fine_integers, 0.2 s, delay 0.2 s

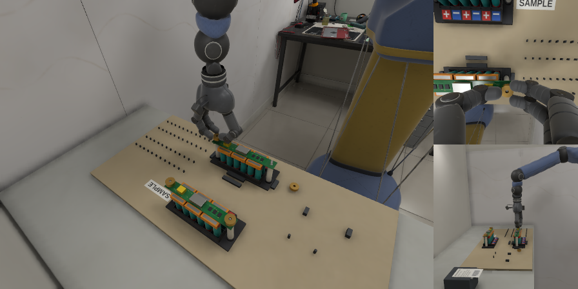R 717 -559 106, 0 0 -100, -18 -98 0, 12, tips 0 -18 158, 15 16 160, -15 18 161. Base. Camera 1147 -312 529, -64 -37 -67, -46 88 -5
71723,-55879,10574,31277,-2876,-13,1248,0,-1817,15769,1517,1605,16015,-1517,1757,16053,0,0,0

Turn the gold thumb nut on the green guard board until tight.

71800,-55934,10518,27748,-14753,-43,0,0,-1334,15592,1517,1168,15857,-1517,1088,15756,2,5,0
